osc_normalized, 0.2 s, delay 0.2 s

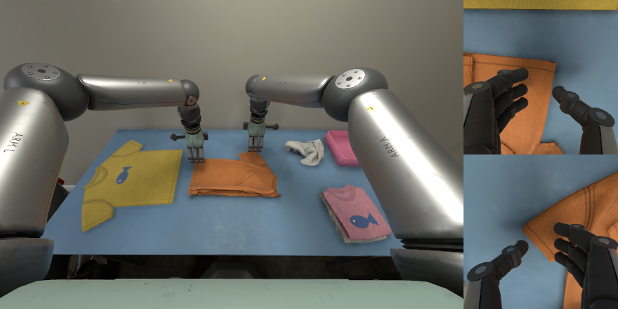R 666 -106 61, -3 0 -100, -100 0 3, 34, tips 0 -26 145, 23 25 146, 0 26 146, -23 26 147. L 600 152 60, -3 0 -100, 100 0 -3, 33, tips 0 25 144, 23 -25 146, 0 -26 146, -23 -24 146. Base. Head 0 49. Camera 135 1 601, 66 0 -75, 0 -100 0

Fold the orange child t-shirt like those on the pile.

[0.005, 0.000, -0.059, 0.000, 0.000, 0.000, 0.53, 0.000, -0.005, -0.003, 0.000, -0.003, 0.006, 0.000, 0.000, 0.000, 0.000, 0.001, 0.005, 0.001, -0.002, -0.062, 0.000, 0.000, 0.000, 0.49, 0.000, 0.045, 0.008, 0.000, -0.012, 0.001, 0.000, 0.000, 0.000, 0.000, -0.012, 0.001, 0.000, 0.000, 0.000, 0.000, 0.000]
